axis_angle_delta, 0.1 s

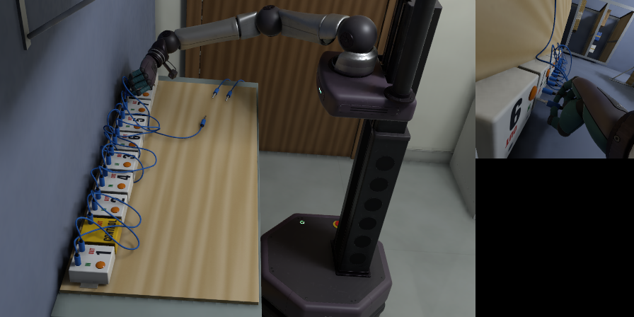R 758 1 98, 83 40 -40, -41 91 5, 2, tips 17 34 106, 18 57 108, 6 45 63, -10 43 56, -22 42 51. Base. Camera 455 1613 1111, -4 -79 -61, -100 -1 7

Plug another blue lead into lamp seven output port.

position: 0.3 0.4 -0.4; gripper: 0.0; thumb: 0.4 2.3 -1.5; index: 0.5 -2.2 -1.7; middle: 0.0 0.0 0.1; ring: 0.0 0.0 0.1; little: 0.1 -0.1 0.1
base: 0.0 0.0 0.0
